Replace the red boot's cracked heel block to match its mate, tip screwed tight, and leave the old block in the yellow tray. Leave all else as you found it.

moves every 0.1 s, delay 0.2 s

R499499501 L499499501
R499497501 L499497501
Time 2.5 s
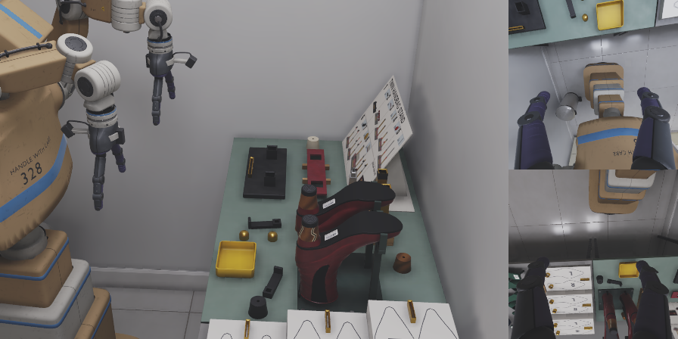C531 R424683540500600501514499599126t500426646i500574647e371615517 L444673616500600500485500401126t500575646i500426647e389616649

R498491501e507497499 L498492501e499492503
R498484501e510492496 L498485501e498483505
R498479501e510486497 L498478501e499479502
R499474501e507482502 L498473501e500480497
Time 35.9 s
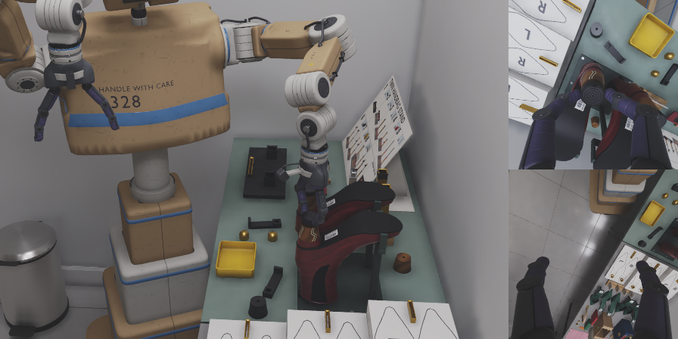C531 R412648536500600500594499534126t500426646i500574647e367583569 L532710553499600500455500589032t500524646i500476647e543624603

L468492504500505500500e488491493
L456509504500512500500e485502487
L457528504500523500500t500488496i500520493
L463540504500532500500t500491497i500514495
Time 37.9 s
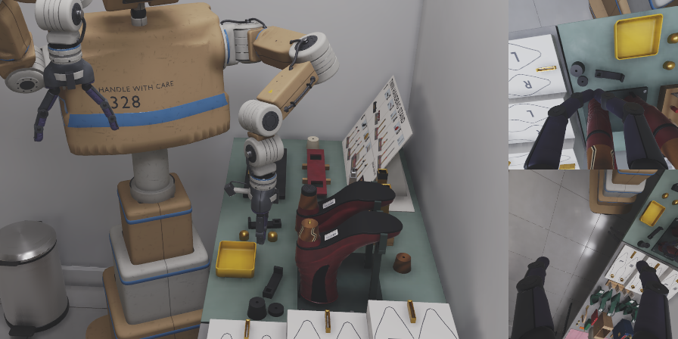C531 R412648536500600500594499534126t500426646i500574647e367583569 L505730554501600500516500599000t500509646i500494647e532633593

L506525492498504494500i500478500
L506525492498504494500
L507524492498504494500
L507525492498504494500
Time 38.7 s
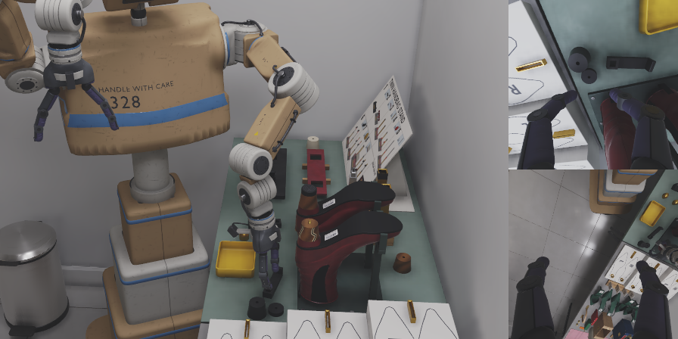C531 R412648536500600500594499534126t500426646i500574647e367583569 L512753546518598495528500596048t500533646i500468647e520649586

L505516496499503496500e490524500
L502508499e493512500
hold
hold
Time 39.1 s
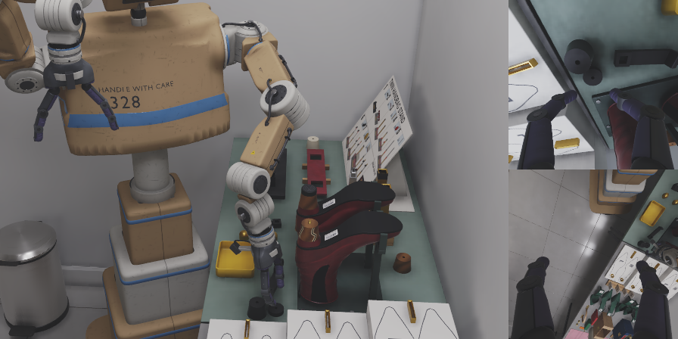C531 R412648536500600500594499534126t500426646i500574647e367583569 L514760543523597493532499595048t500533646i500468647e516658586

hold
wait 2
L501498501
hold
hold
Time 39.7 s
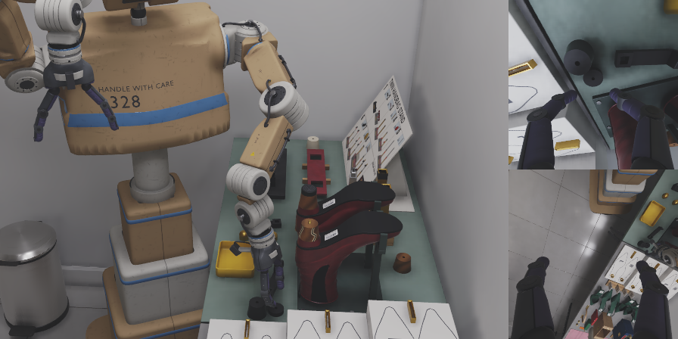C531 R412648536501600500594499534126t500426646i500574647e367583569 L514760543523597492532500595049t500533646i500468647e516658586

L500507502
L500515502e494519502
L500517502e494523504
L500517502e493521504
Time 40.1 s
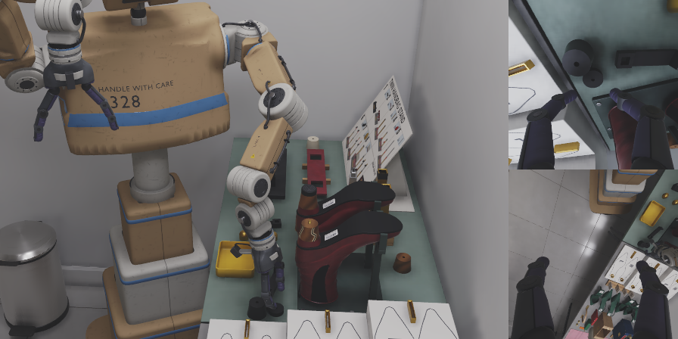C531 R412648536501600500594499534126t500426646i500574647e367583569 L514764543523597493532500595049t500533646i500468647e515662587

L499515502499500499500
L499511502
L500505502
L500501501
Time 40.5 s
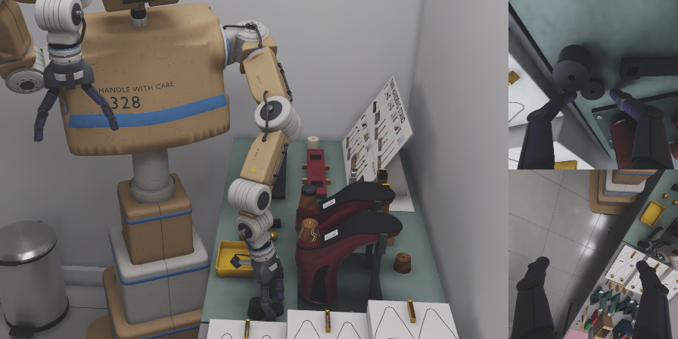C531 R412648536501600500594499534126t500426646i500574647e367583569 L514771544524597492532500595049t500533646i500468647e513669588

hold
Li500499500
R501501502500500499500t500505500i500494500 Lt500495500i500505500
R507510503501498493500t500512500i500488500e484506489
R514519506502495487500t500511500i500489500e469517477 Lt500495500
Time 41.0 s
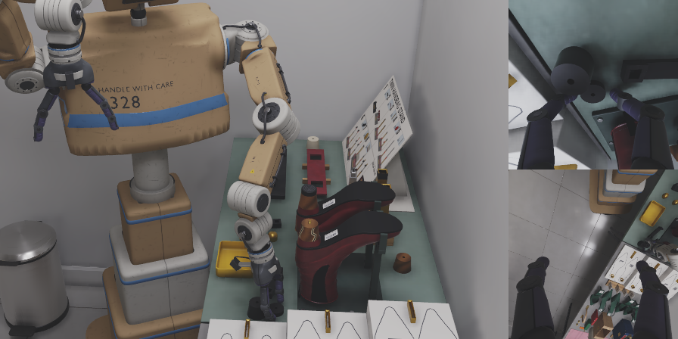C531 R412648536501600500594499534126t500426646i500573647e367583569 L514771543524597492532500595048t500533646i500469646e512669588

R518526508503493482500t500510499i500490499e461528467 Lt500495500i500505500
R521530507503493479500t500507500i500489500e460536467 Lt500495500i500505500
R523530508502493478500t500506500i500489500 Lt500495500
R524531510501493477500t500505500i500488500 L500499502t500497499i500503499
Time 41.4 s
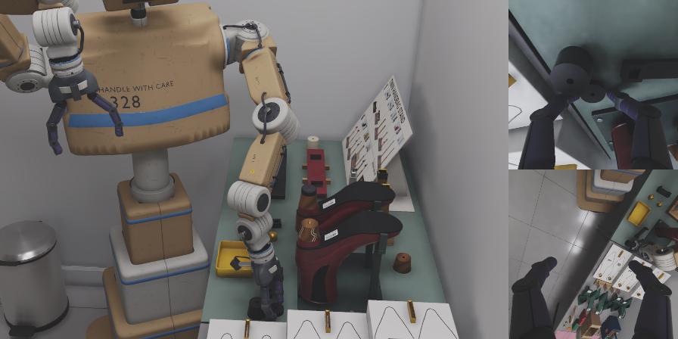C531 R419657538520598504589480540102t500440646i500559647e352594557 L514771543524597492532500595037t500527646i500474646e512669588

R524530510501494477500t500506500i500489500 Lt500491497i500512496
R524531509501494476500t500507500i500489500 L500497502t500486495i500520493
R524531509500494477500t500508500i500488500 L500485502t500485495i500522492
R524531510500494477500t500508500i500495500 L500472502500500501500t500485495i500522492
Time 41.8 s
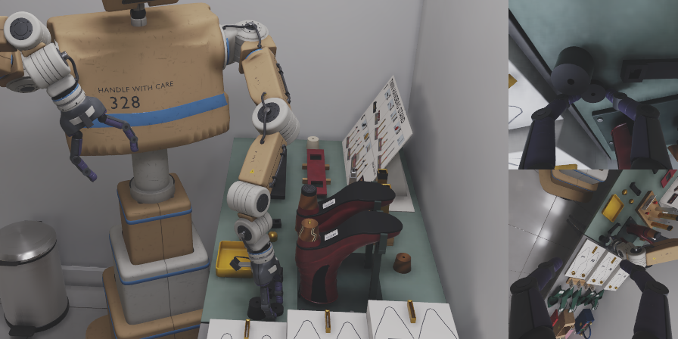C531 R430671541550586510574452548081t500447646i500545647e339612548 L514771543524597492532500595033t500525646i500476646e513669588

R524531510499494477500t500508500i500495500 L497464504501502505500
R524532509498495477500t500508500e493546491 L493461506503505510500
R524532509498496477500t500504500 L488463508504507516500
R525532509498496476500t500503500i500492499 L483465510504510520500
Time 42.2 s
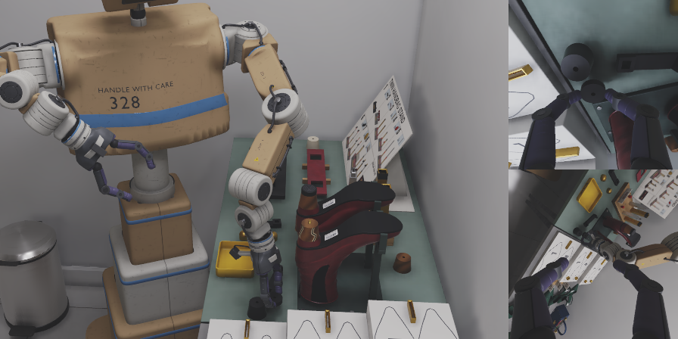C531 R441684545574565515549432554063t500457646i500537647e334631543 L512759544519598492534501594032t500524645i500476646e522659588

R524532508498497476500t500504500i500499500 L482467511503511522500
R524534509497498476500t500506499i500492499 L481468511503511524500
R524533509497499477500t500503500i500503500 L481469510502511523500
R525533509497499477500 L481468510501511523500
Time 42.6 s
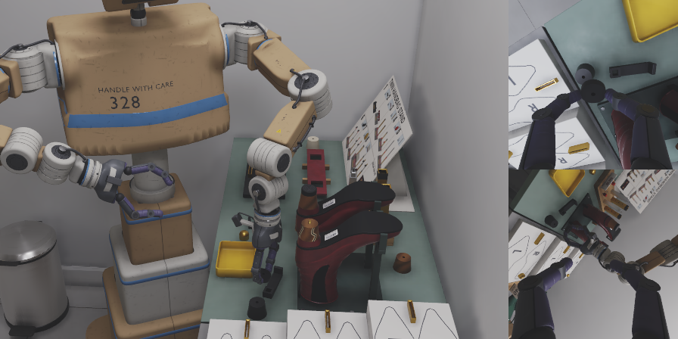C531 R452698548591537518520421558053t500463646i500532647e336655541 L504745548489599496546508588032t500524645i500476646e536651594

R525533509496500477500 L481468511500511524500e517494511
R524532509496500477500 L481470511499510524500e515497510
R524532509497501477500 L481470511498510524500
R523529509497502479500 L482472509498509522500
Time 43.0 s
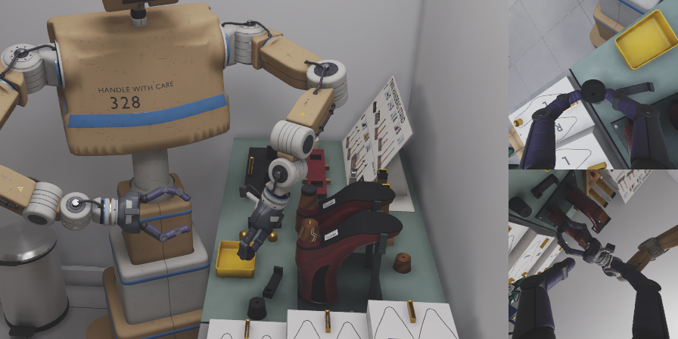C531 R463712551598506519493422562053t500465646i500534646e348680546 L495732552457590501554525580032t500524645i500476646e544649601

R518524508497502483500 L485477508498507518500
R513517506498501488500 L489483506498505514500
R506509504499501494500 L494491504
hold
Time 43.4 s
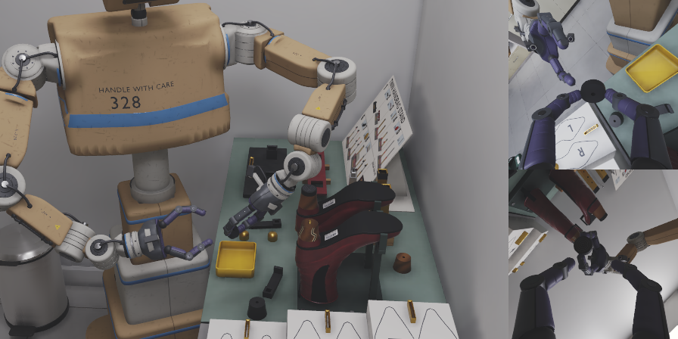C531 R472723554596480519472430565054t500465646i500535646e364699559 L488721555433574505553543573032t500524645i500476646e548650605

L498498501500500501500
L498499501
hold
hold
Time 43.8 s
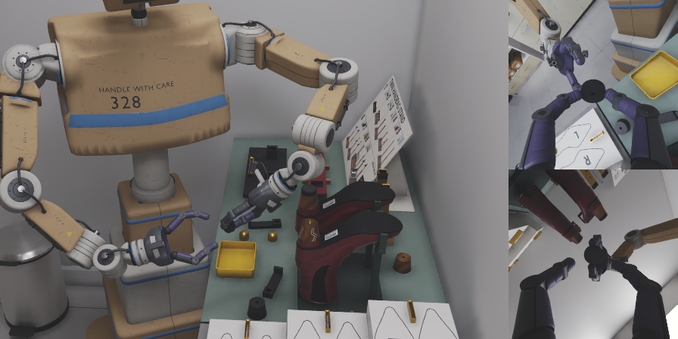C531 R473724554595476518470431566054t500465646i500535646e365701560 L487719556430571505552546572032t500524645i500476646e549651605

R499498502
R499497502 L498499501
hold
hold
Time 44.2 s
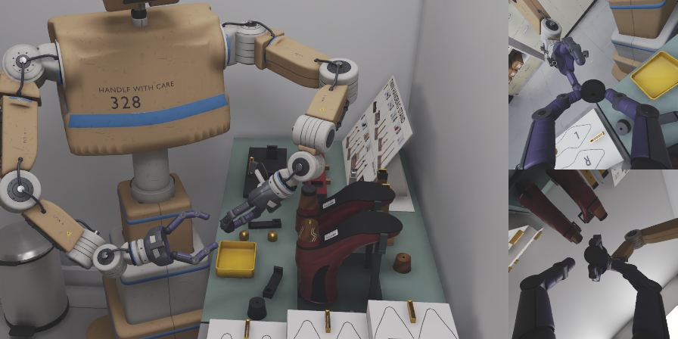C531 R473724554596477518470431566054t500465646i500535646e365700560 L487719556430571505552546572032t500524645i500476646e549651605

hold
R506496502
R513494504
R515493504
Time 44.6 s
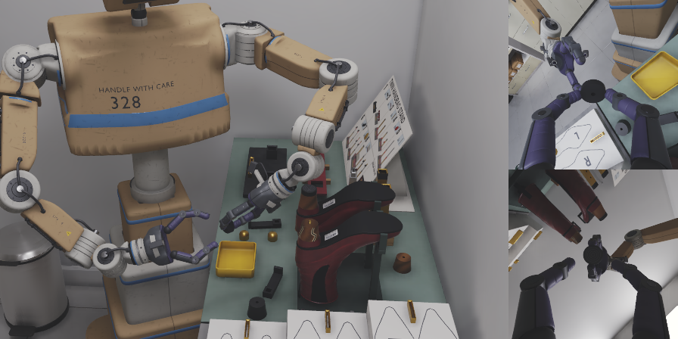C531 R474724554595477518470431566054t500465646i500535646e366700560 L487719556430571505552546572032t500524645i500476646e549651605

R515493504
R513495503
R511495503
R505496502
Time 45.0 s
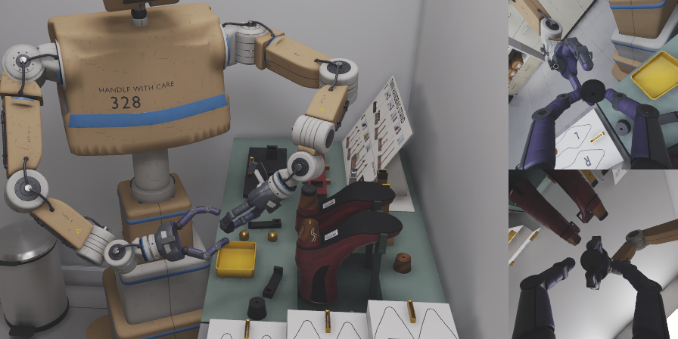C531 R481721556595476518470431566054t500465646i500535646e371700560 L487719556430571505552546572032t500524645i500476646e549651605

hold
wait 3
Rt500505500i500495500
R500499501
Rt500505500i500495500
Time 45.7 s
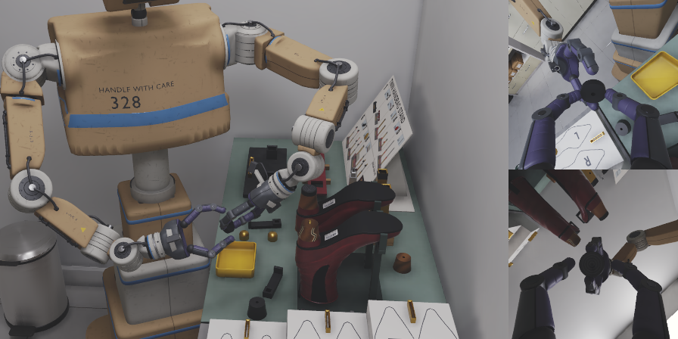C531 R482721556595477518470431566052t500466646i500534646e372700560 L487719556430571505552546572032t500524645i500476646e549651605

Rt500505500i500495500
Rt500505500i500495500
Rt500505500i500495500
Rt500501500i500495500
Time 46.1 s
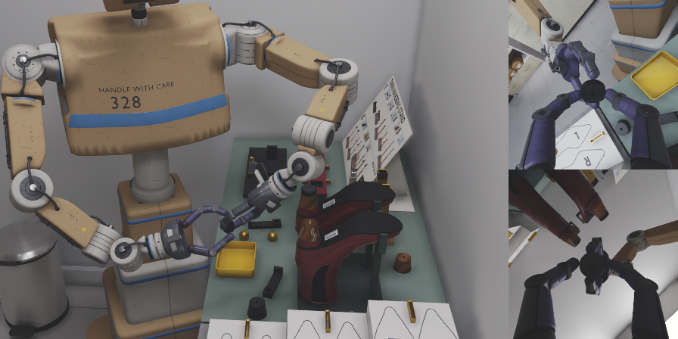C531 R483721556595477518470431566039t500472646i500528646e372700561 L487719556430571505552546572032t500524645i500476646e549651605

Ri500495500
Rt500504499i500497499
Rt500511497i500489497
Rt500517495i500481494
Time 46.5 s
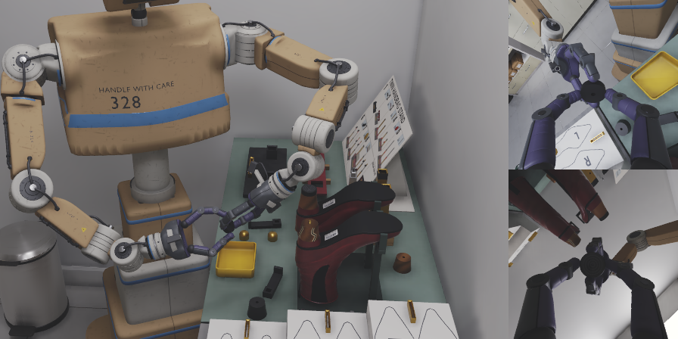C531 R483721556595477518470431566035t500473646i500525647e372700561 L487719556430571505552546572032t500524645i500476646e549651605

Rt500517494i500478492
Rt500517495i500477492
R499498500
hold
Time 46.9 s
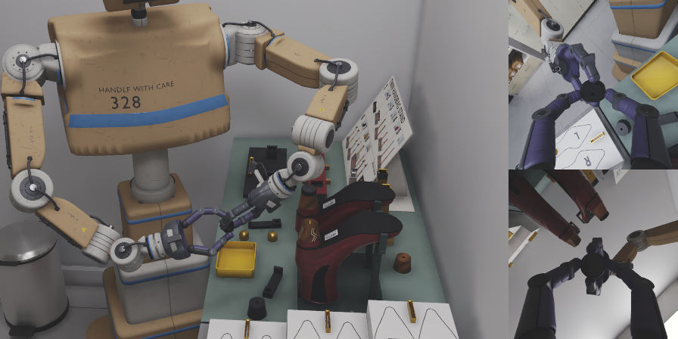C531 R483721556596477518471431566032t500476646i500524646e372700561 L487719556430571505552546572032t500524645i500476646e549651605

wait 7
R498498500
hold
hold
Lt500489497i500517495
Lt500496499i500506499
Lt500501500i500499500
Lt500504500i500498500
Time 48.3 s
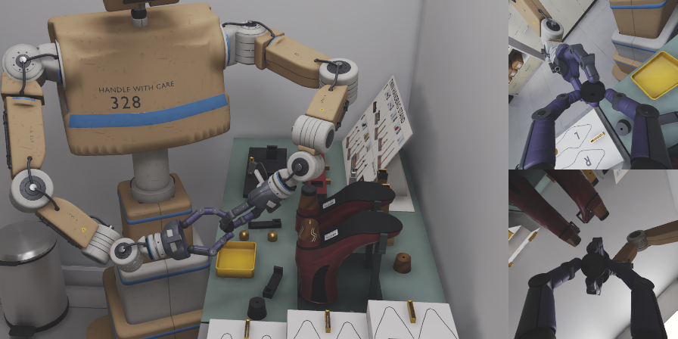C531 R483721556596477518470431566032t500476646i500524646e372700560 L487719555430571505552546572032t500524645i500476646e549651605

Lt500506500i500496499
Lt500509501i500492500
Li500491500
Li500495500
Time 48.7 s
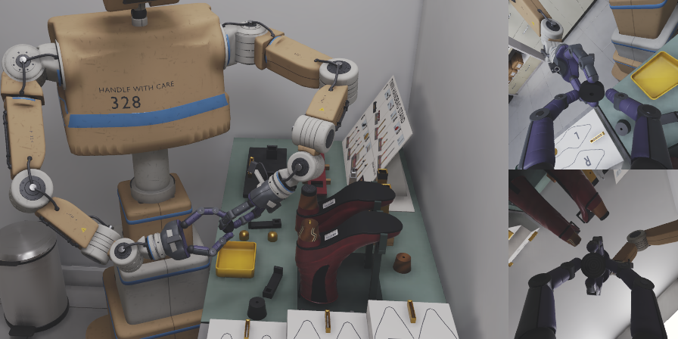C531 R483721556595477518470431566032t500476646i500524646e372700560 L487719556430571505552546572041t500529645i500471646e549651605

Lt500502500
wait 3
Li500500501
hold
L500498501
L508490501500500499500
R499500501501500501500 L517481500500500498500
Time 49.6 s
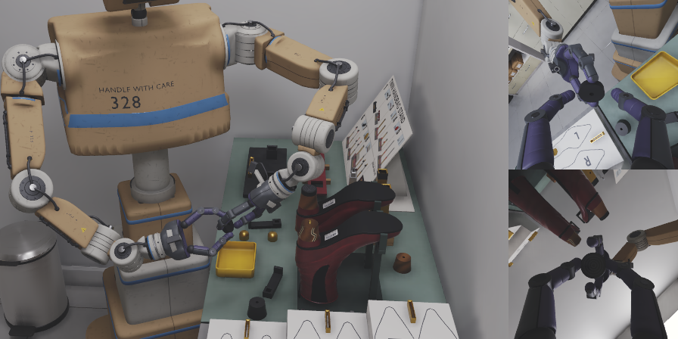C531 R483721556595477518470431566032t500476646i500524646e372700560 L487719556430571505552546572054t500535646i500465647e549651605

R498504501509498507500 L523476499500500495500
R498509501518497514500 L526475500500500490500
R498513501524497519500e491487486 L527475500499500484500
R498515501527497522500 L527478499499500480500
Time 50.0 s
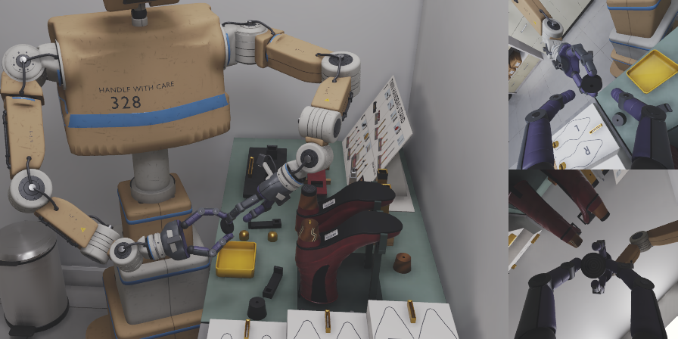C531 R483723556597482518475423558032t500476646i500524646e370698558 L495712555434575505554543572054t500535646i500465647e550642606

R498516500529499523500 L529479499498501478500
R498516500529502523500 L530483499498501477500e485464495
R499515500528504523500 L531489499499500478500e484468495
R499515501529506524500 L533493499499500478500e484474495
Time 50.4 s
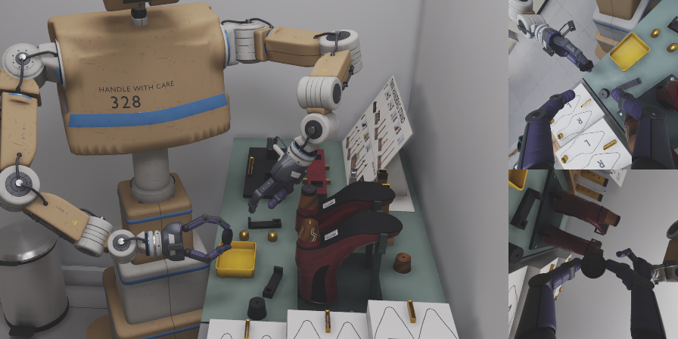C531 R482731555598506517503402521032t500476646i500524646e366693553 L509704554458591503565528571054t500535646i500465647e547628606

R499516501528508523500 L533500499499500481500e486482495
R499516500527510522500 L532504499499500483500e489489495
R500515500526512522500 L526510500499500486500e493499494
R500515501526514522500 L519517500499500489500e496506494
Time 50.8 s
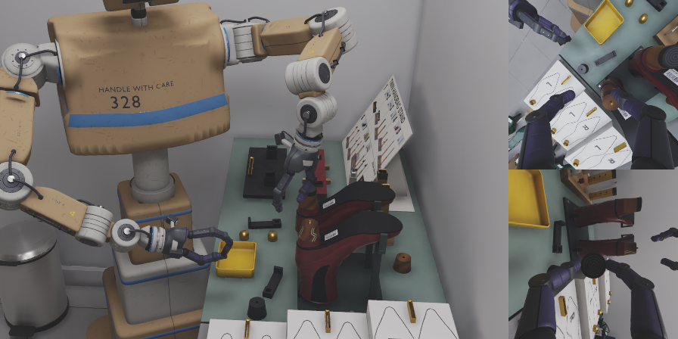C531 R482739555593533516536410476032t500476646i500524646e367690551 L525703553486599501570509571054t500535646i500465647e542619605

R500516501525517522500 L510522501499500494500e500514494
R500516500523519522500 L502523501
R500516501522520521500 L499521501
R500516501522522521500 L499518501
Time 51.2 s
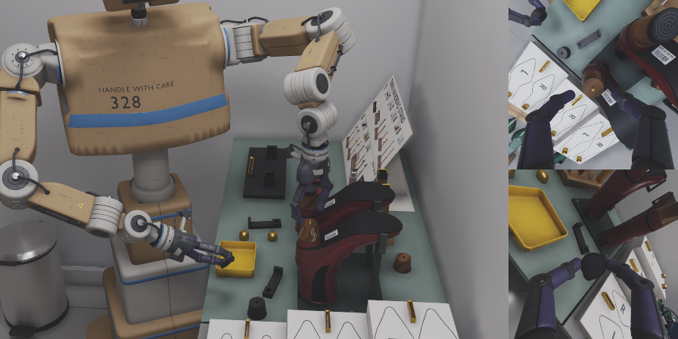C531 R482748555582556513550442436032t500476646i500524646e373689550 L532711553499600500571500570054t500535646i500465647e542623603

R500517501519523520500 L499510502
R500518501517524519500e532496508
R500519501514521516500
R500519500511518513500
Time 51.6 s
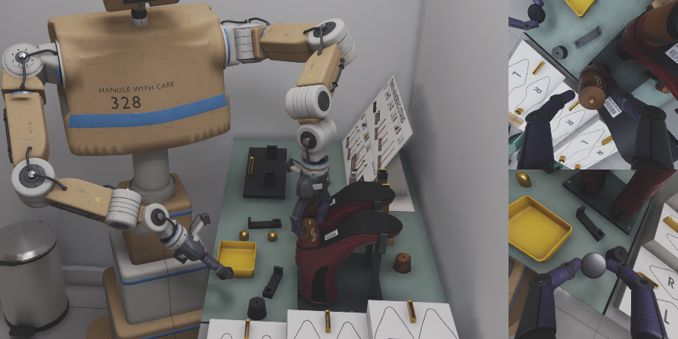C531 R482756555565575509535480409032t500476646i500524646e384688553 L532718553499600500571500570054t500535646i500465647e543627603

R499520501507513509500
R498520501503509506500 L498498500500500499500
R498516501501504503500
R499512500
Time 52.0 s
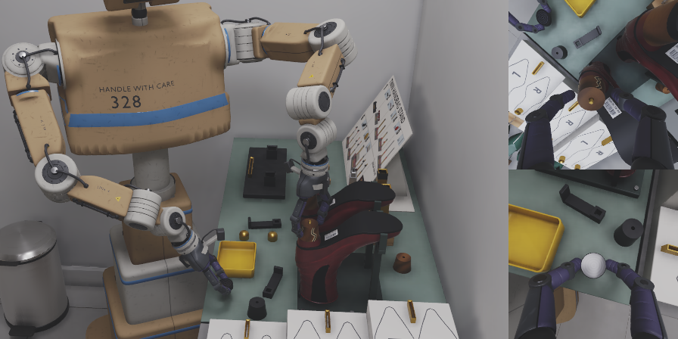C531 R482766555553585507514499401032t500476646i500524646e393690558 L532718553499600500571500570054t500535646i500465647e543626602

R499507500
hold
hold
hold
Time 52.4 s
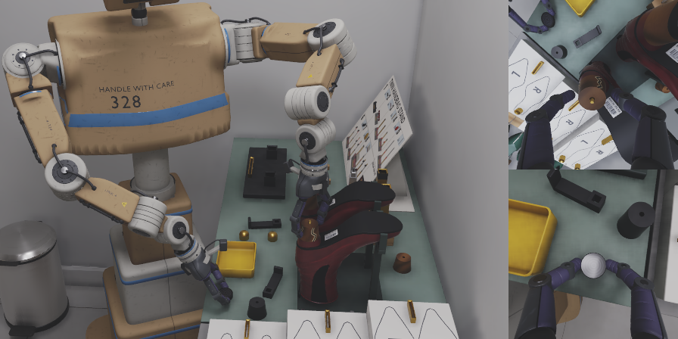C531 R482771555552585506512500401032t500476646i500524646e395690560 L532718553500600500571500570054t500535646i500465647e543626602

hold
R499498501
L498498501
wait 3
R498499501t500508498i500488497 Lt500495500i500505500
R499500501t500501500i500499500
R499500501t500498500i500502500 Lt500495500i500506500
Rt500496500i500504500 L499498501500499500500t500495500i500506500
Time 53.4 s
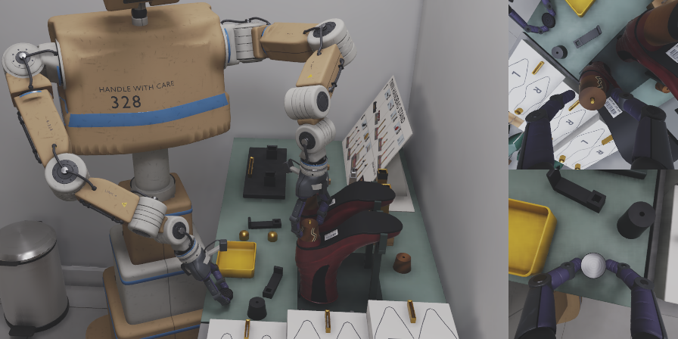C531 R482771555552585506512500401032t500476646i500525647e395690560 L532718553500600500571500570049t500533646i500467647e543626602

Rt500489500i500509500 Lt500494500i500506500
R498497501t500486500i500512500 Lt500494500i500506500
R495486501t500487499i500512499 Lt500497499i500506498
R491471501t500495500i500505500 L498497501t500491497i500515495
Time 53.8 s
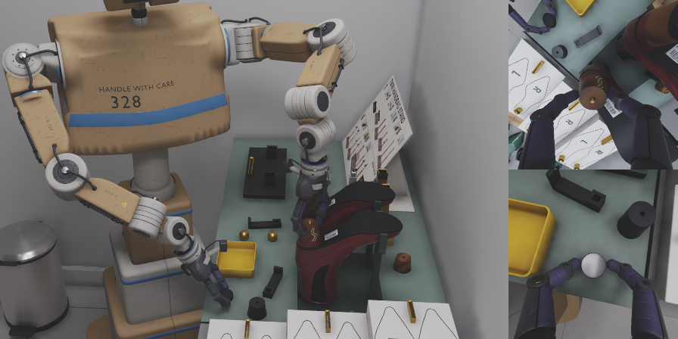C531 R482771555552585506512500401045t500469646i500531647e395690560 L532717553500600500570500571039t500527647i500472647e543626602

R483460498499499502500t500501500i500499500e482487479 L498488501t500485494i500524491
R476453494497496503500t500503500e482480475 L498477501500501500500t500483494i500526491
R470453490496494505500 L499470502t500483494
R466456488496493507500 L498467503
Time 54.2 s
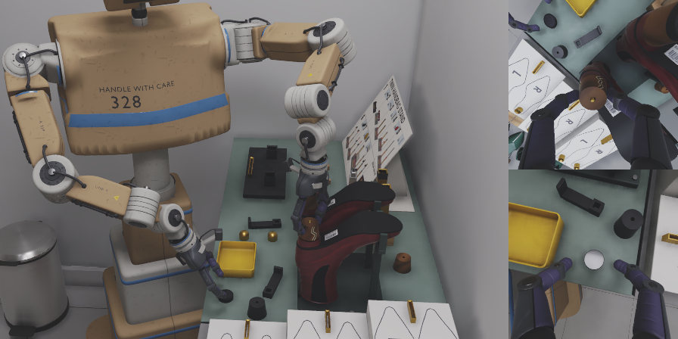C531 R477758554550586505513498401059t500462646i500537647e386686552 L532714553500600500571500571036t500526646i500474646e542624603

R465457487495493507500 L493471507
R464456486495492507500e487463479 L485479513e498484507
R464457486496492507500e488452477 L473496523e502489508
R464457486496492508500e487444479 L464513531e506501505
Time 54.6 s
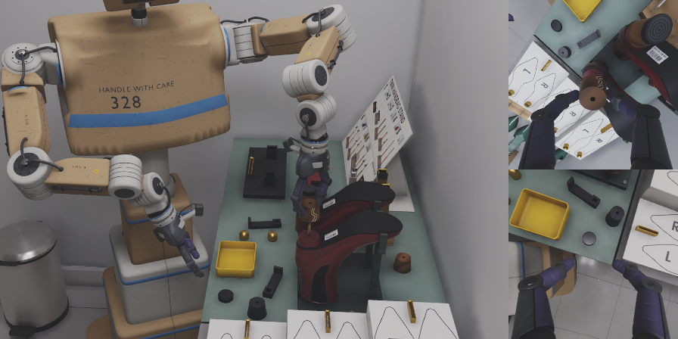C531 R463739549543590503523492403057t500463646i500536647e379674543 L530702554500600500571500570036t500526646i500474646e542616607

R464456486496492508500e486440484 L464529532e505513498
R464456486496491508500e484439489 L468539529e505523492
R464457486496491508500e483441495 L470543526e503530488
R464456487497492508500e482441501 L470543526
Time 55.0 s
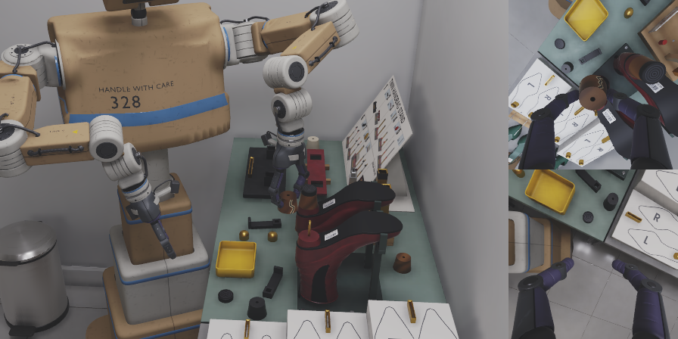C531 R447721542533594501536488407057t500463646i500536647e371649535 L517710566501600500571500570036t500526646i500474646e545620607

R465457488497492508500e482444506 L471542526
R466459488497492508500e484446511 L472542526
R470463489498493507500e487453514 L472541525
R475467490499494506500e489459515 L473540524
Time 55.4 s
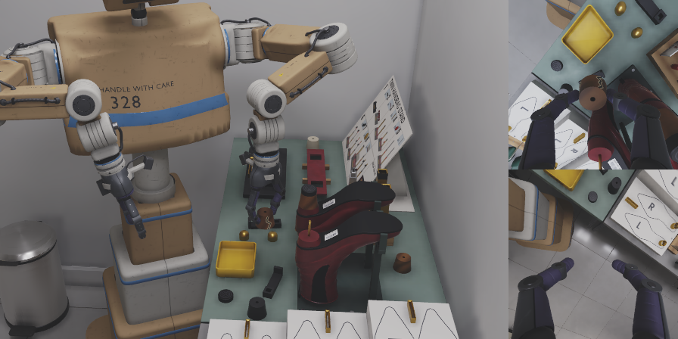C531 R432703536523597499548487413057t500463646i500536647e363625538 L504730577500600500571500570036t500526646i500474646e542634600

R481475493499496504500e493474511 L477534521
R486481495499497503500e496483508 L480529519
R492490498e500490505 L485522514
L490515510
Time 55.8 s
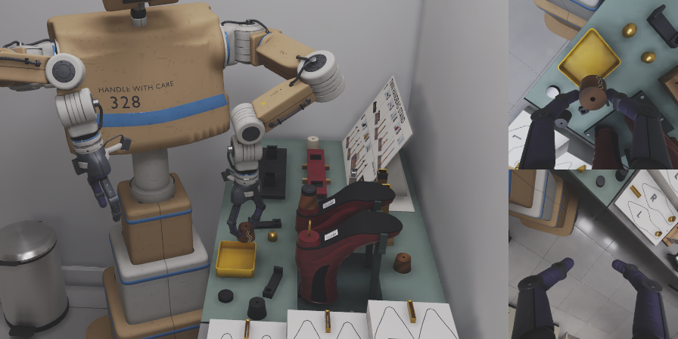C531 R422691532516599498556489418057t500463646i500536647e358612543 L493747587500600500571500570036t500526646i500474646e535647593

L494508507
hold
hold
hold
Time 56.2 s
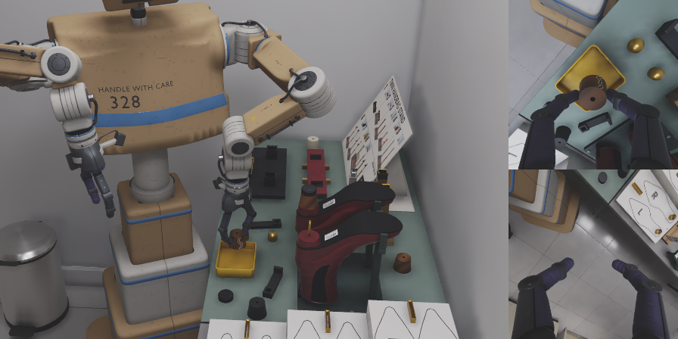C531 R421690532515599498557490418057t500463646i500536647e358611543 L489753590500600500571500570036t500526646i500474646e532652592

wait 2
R501499502 L501499500
hold
L501499501
hold
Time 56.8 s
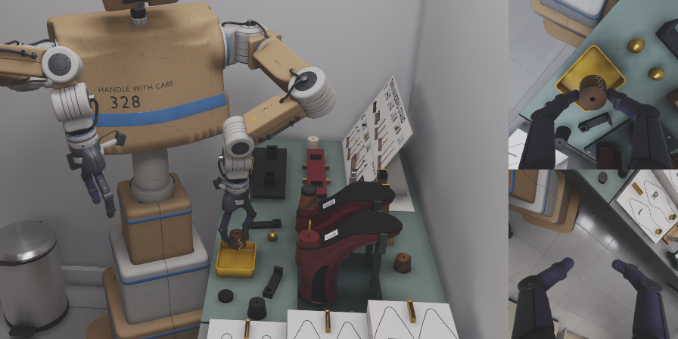C531 R421690532515599498557490418057t500463646i500536647e358611543 L489753590500600500571500570036t500526646i500474646e533652592

hold
L500509501
L500520501
L500524501
L500524501
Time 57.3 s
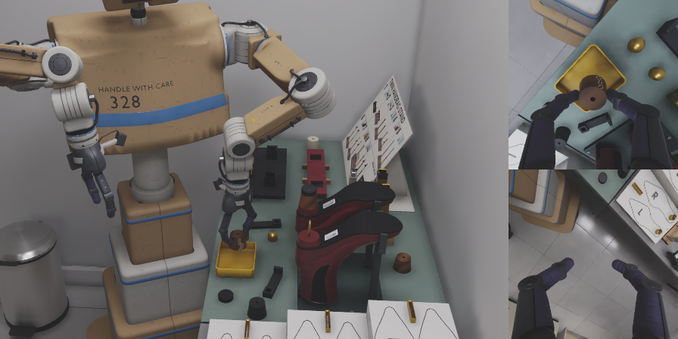C531 R421690532515599498557490418057t500463646i500536647e358611543 L490756590500600500571500570036t500526646i500474646e533656593

L500518501
L500512501
L500505501
hold
